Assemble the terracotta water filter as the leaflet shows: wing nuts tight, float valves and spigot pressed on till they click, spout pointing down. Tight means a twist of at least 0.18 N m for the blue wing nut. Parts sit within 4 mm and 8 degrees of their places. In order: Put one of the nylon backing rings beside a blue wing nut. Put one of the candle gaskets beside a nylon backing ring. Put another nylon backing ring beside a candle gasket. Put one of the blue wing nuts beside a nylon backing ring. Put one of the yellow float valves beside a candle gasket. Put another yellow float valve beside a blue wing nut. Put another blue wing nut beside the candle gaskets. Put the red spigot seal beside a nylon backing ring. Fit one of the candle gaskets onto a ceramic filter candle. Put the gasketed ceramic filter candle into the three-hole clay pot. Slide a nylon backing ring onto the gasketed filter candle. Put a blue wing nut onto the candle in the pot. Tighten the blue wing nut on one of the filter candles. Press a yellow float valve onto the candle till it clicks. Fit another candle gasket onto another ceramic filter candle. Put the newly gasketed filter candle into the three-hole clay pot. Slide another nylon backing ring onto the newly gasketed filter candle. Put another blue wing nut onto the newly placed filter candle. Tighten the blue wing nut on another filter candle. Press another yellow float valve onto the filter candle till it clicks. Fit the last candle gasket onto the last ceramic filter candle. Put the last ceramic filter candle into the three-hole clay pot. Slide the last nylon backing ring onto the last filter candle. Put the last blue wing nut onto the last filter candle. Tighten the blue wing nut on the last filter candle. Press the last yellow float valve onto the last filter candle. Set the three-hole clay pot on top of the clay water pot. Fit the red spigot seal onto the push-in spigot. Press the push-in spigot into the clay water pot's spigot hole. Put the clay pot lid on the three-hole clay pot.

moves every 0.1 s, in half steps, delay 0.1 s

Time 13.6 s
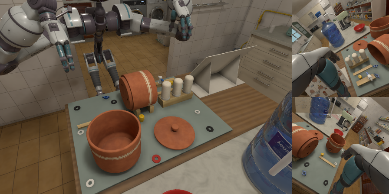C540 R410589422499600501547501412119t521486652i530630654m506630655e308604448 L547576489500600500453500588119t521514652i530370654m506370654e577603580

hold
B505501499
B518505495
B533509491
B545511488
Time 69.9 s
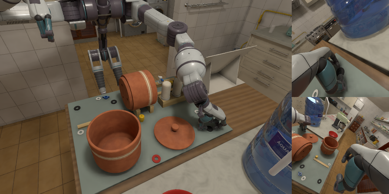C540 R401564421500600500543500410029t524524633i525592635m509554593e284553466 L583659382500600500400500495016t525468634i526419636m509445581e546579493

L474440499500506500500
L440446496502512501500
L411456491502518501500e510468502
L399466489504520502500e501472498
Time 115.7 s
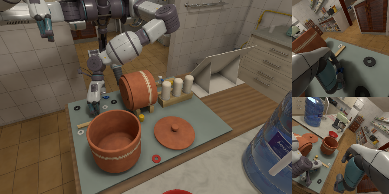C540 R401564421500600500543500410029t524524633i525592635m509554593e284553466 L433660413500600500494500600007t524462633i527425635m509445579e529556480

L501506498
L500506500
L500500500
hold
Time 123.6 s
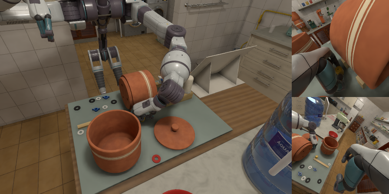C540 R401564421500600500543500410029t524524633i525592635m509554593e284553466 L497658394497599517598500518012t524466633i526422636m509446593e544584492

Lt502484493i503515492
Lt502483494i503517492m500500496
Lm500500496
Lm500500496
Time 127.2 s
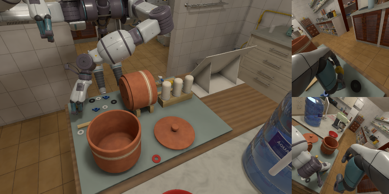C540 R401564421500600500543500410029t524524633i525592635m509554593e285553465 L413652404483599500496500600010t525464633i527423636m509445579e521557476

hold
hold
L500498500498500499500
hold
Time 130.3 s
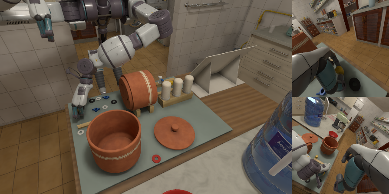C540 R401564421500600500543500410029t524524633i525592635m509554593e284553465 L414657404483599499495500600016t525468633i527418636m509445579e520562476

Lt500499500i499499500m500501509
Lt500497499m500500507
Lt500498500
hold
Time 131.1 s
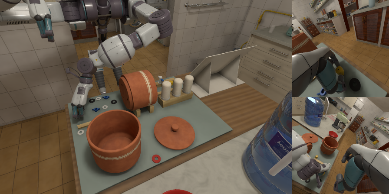C540 R401564421500600500543500410029t524524633i525592635m509554593e284553465 L414655404483599499495500600020t524470633i525414635m509446593e521561476

L500438500e505456504
L499442502e503456504
L500450500e503464504
L499474502e504484502
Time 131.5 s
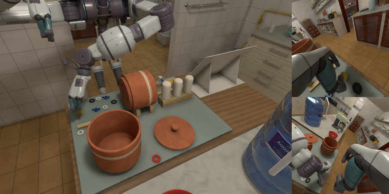C540 R401564421500600500543500410029t524524633i525592635m509554593e284553466 L413644404483599499495501600020t524470633i525414635m509445593e522553477

Le502492501
hold
hold
hold
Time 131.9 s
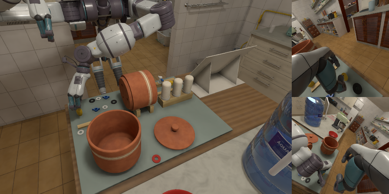C540 R401564421500600500543500410029t524524633i525592635m509554593e285554465 L413641404483599499495500600020t524470633i525414635m509445593e522551477

L500500500t500502503i499497505
Lt500511513i497486515
Lt501528519i496469518
Lt501537516i498465512
Lt500533506i500472502
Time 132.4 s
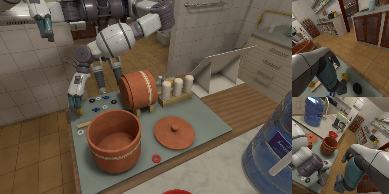C540 R401564421500600500543500410029t524524633i525592635m509554593e285554465 L413641404483599499495500600049t525488650i522391653m509445593e522551477

Lt496519499i500487498
Li500495499
hold
Lt499495501i500505501
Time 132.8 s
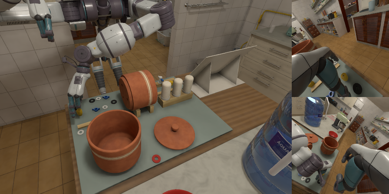C540 R401564421500600500543500410029t524524633i525592635m509554593e285554465 L413641404483599499495500600085t522513652i522370652m509445593e522551477

L508490511500494500500t500491501i500512502
L520478527501488498500t500488501i500512501
L535460548500478496500t500489501i500510501e524464516
L545450564501472494500t500489500i500509500e522446519
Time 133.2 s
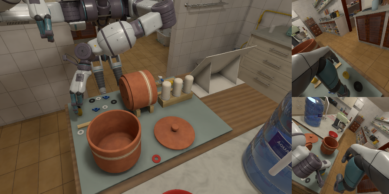C540 R401564421500600500543500410029t524524633i525592635m509554593e285554465 L416638407484599498489500599069t522503653i522382654m509445593e524550478

L552442571501466494500t500489500i500510500e521440521
L555442575502466492500t500488500i500511500
L555446575502464492500t500489500i500511500
L557444571502464492500t500489500i500511500e520450523
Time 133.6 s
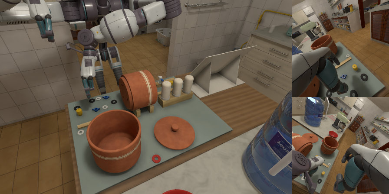C540 R401564421500600500543500410029t524524633i525592635m509554593e284553466 L427627422488599494467502594050t522490653i522395654m509445593e530540482

L561448571504464491500t500490500i500511500e517446524
L563448572504464491500t500491500i500511500e517450524
Re498498499 L566454571504462491500t500491500i500505500e518456526
L571458569505462494500t500498500i500504500e521458530
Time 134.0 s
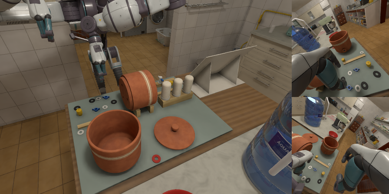C540 R401564421500600500543500410029t524524633i525592635m509554593e284553466 L440616436494600493444503583031t522478653i522408655m509445593e534530488

L576466567505460494500t500498500i500503500
L581470563506460492500t500501500i500501500
L585482558508460493500t500492499i501508499m500500499e528450540
L591490552509460495500t500498500i500501500m500500501e524440547
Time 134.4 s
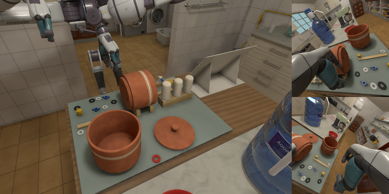C540 R401564421500600500543500410029t524524633i525592635m509554593e284553466 L456609449499600494424503564027t521475653i522411655m509445593e541524495

L595496547509460495500t500496500i500503500m499500500e531448550
L598506545509460495500t500501500i500497500m500500501e529452551
L601512539508460497500i500499500e535466552
L601516535508460497500
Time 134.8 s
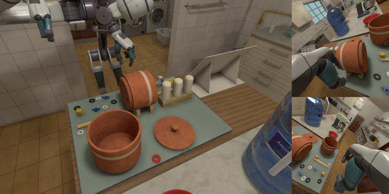C540 R401564421500600500543500410029t524524633i525592635m509554593e284553466 L475609459502600498409502541022t522472653i522413654m508445593e548514505

L603522531510462498500
L604528527509462500500
L603532525509462500500e552522549
L601536521509464500500
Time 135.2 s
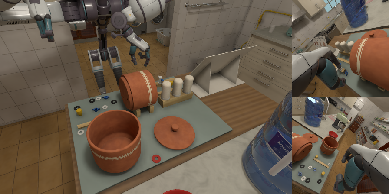C540 R401564421500600500543500410029t524524633i525592635m509554593e284553466 L496614465501600504401500515023t521472653i522412654m509445593e559516516

L600536519509464500500
L600540519507464499500
L600542519507464499500e541534544
L599544516506466501500e537530544
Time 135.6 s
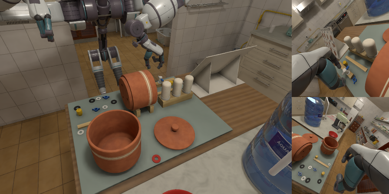C540 R401564421500600500543500410029t524524633i525592635m509554593e284553466 L517622470498599510401500490023t521472653i522412654m509445593e569522526

L600544514508466502500e535530543
L598544513508466502500e532536540
L585544512506470501500e527534533
L568548510504478500500e517530519
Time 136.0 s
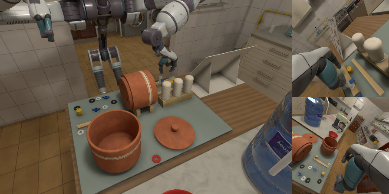C540 R401564421500600500543500410029t524524633i525592635m509554593e284553466 L537631473494599515406499466023t521472653i522412654m509445593e577529535

L543546507503486499500
L521540501501492498500
L506528501
L500512500
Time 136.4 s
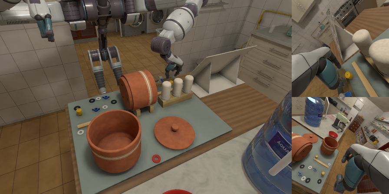C540 R401564421500600500543500410029t524524633i525592635m509554593e284553466 L545640474492598516410500457023t521472653i522412654m509445593e580535538

hold
hold
L499516493
L498530486
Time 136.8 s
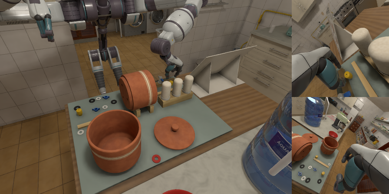C540 R401564421500600500543500410029t524524633i525592635m509554593e284553466 L544641474492598516410500457023t521472653i522412654m509445593e580536537

L499538488
L499534493
L500532500
L499528502
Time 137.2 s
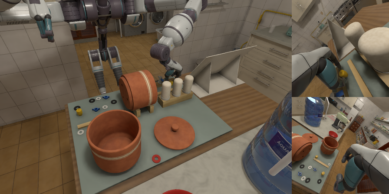C540 R401564421500600500543500410029t524524633i525592635m509554593e284553466 L544648472492598516410500457023t521472653i522412654m509445593e579539534

L500516500e498502495
hold
hold
hold
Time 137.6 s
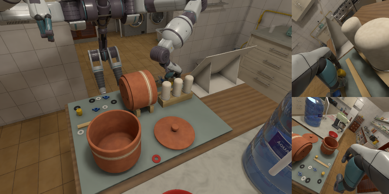C540 R401564421500600500543500410029t524524633i525592635m509554593e284553466 L544651472492598516410500457023t521472653i522412654m509445593e579541533

Lt500499500
Lt500495500i500503500
hold
Li500504500
Lt500497500i500503500
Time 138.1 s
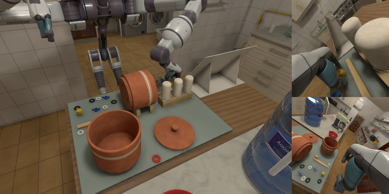C540 R401564421500600500543500410029t524524633i525592635m509554593e284553466 L544651472492598516410500457018t522468653i523414654m509445593e579541533

Lt500497500i501504500
Lt500497500
Lt499497500i500504500
Lt500497500
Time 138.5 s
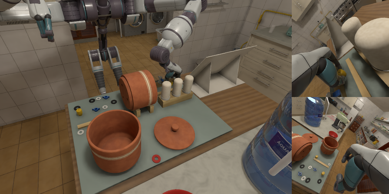C540 R401564421500600500543500410029t524524633i525592635m509554593e284553466 L544651472492598516410500457013t522465653i523418654m509445593e579541533

Lt500497500i500503500
Lt500498500i500502500
Lt501493498i501507498m500500497
Lt501488497i502512497m500501496
hold
Lt501487497i502513497m500500496
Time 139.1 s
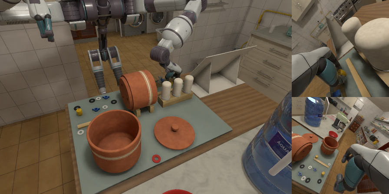C540 R401564421500600500543500410029t524524633i525592635m509554593e284553466 L544651472492598516410500457009t522463653i523421654m509446591e579541533

Lt501486496i502513496m500500496
Li502514496m500500496
Lt502485496m500500496
Lm500500496
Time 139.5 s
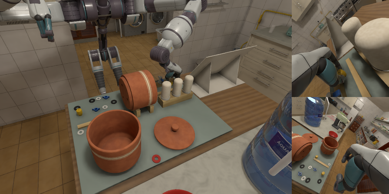C540 R401564421500600500543500410029t524524633i525592635m509554593e284553466 L544651472492598516410500457008t521462653i524421654m509446586e579541533

Li502515496m500500496
L500490500t502484496m500500496
L500478500i502516495m500499497
L500456500
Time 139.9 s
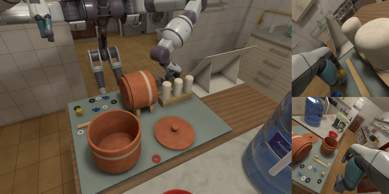C540 R401564421500600500543500410029t524524633i525592635m509554593e284553466 L544650472492598516410500457008t521462653i523421655m509446581e579541533

L494440499500504500500t502483495m500499498
L471426495501516498500i503517495m500499499e490456502
L444422491500528496500t502482495e478446485
L422428487500536496500e470450470
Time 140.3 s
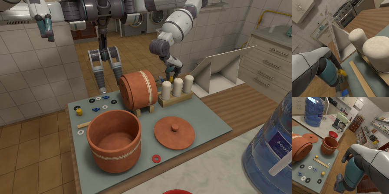C540 R401564421500600500543500410029t524524633i525592635m509554593e284553466 L542639472493599516408500461009t521462653i523422655m509444579e578535535

L409444490502538496500e462460458
L401458490502540496500e456460448
L394474494502540496500e451470439
L392480495500538496500e449476436
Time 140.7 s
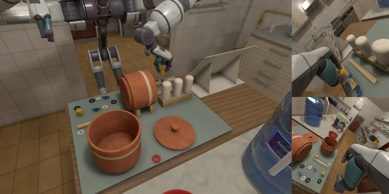C540 R401564421500600500543500410029t524524633i525592635m509554593e284553466 L525627470501599517401503487009t521462653i524421655m509444579e571525527

L391490497502536496500e442482430
L389498496501536498500e435488427
L387502495501538498500e429486426
L388504493501538498500e406460427
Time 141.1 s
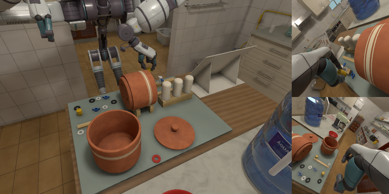C540 R401564421499600500543500410029t524524633i525592635m509554593e285553466 L503624469509598516401507514009t521462653i524421655m509444579e559521513

L389508491503536499500e398458430
L391510488502536501500e408480437
L391514483502538501500e418504439
L395518479502538501500e421508443
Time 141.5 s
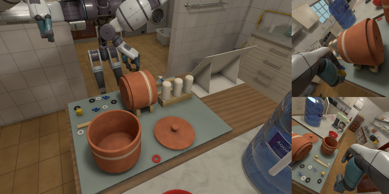C540 R401564421499600500543500410029t524524633i525592635m509554593e285553465 L480626467514598514408508539009t521462653i524421655m509444579e540515498

L399524474502538501500e435530445
L405526466503540504500e451540454
L415532460504540506500e462538464
L435534449503540508500e471526477
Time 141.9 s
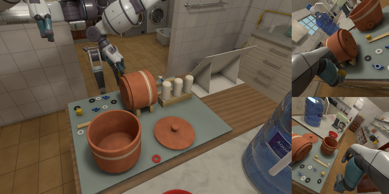C540 R401564421499600500543500410029t524524633i525592635m509554593e285553466 L459630462518598511423507563009t521462653i524421655m509444579e525520486

L456538444503538508500
L478548449503530508500
L492558461503522508500e524556491
L500556476501512507500t503482495e523560493
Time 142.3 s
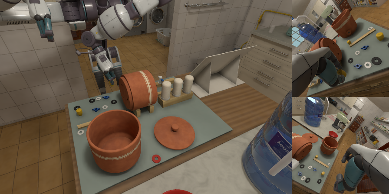C540 R401564421500600500543500410029t524524633i525592635m509554593e284553465 L448638452517598510441502581009t521462653i524421655m509444579e520526482

L504548491
L504526497
hold
hold
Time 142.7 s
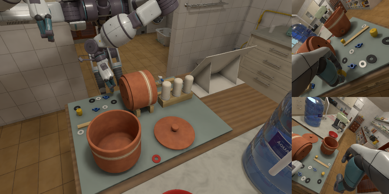C540 R401564421500600500543500410029t524524633i525592635m509554593e285553465 L448647449515598510446499584009t521462653i524421655m509444579e523535480

hold
L503502499
L501506498e509514500
L500508500e512530499
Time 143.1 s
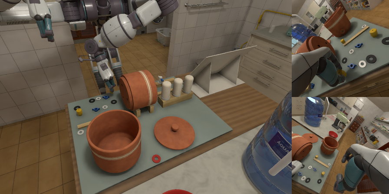C540 R401564421500600500543500410029t524524633i525592635m509554593e284553465 L448647449515598510446500584009t521462653i524421655m509444579e523535480

L500510500e512532499
L500512500e512532499
L500510500e507524499
L502510501
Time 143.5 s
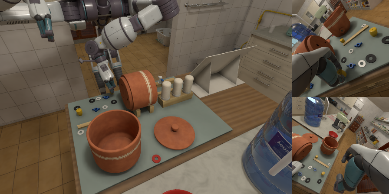C540 R401564421500600500543500410029t524524633i525592635m509554593e284553466 L448649448514598510446500584009t521462653i524421655m509444579e525540480

L501504498
L500506500
L499506502
L500500500
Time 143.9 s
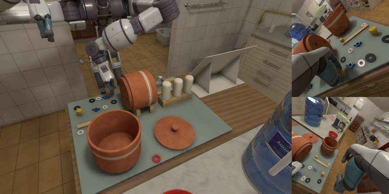C540 R401564421500600500543500410029t524524633i525592635m509554593e284553466 L448651448514598510446500584009t521462653i524421655m509444579e526543480

hold
hold
hold
hold
